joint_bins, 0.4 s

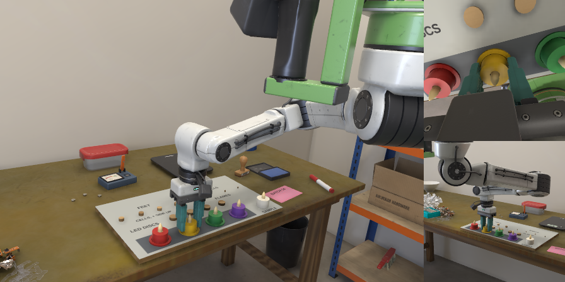R joints 53 80 -110 130 69 -81 100, 731 31 778, 0 0 -100, -34 -94 0, 37. Torso joints 340. Camera 247 626 1234, 56 -77 -29, -79 -60 7

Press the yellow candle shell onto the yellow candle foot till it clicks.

129 132 134 132 134 124 129 142 128
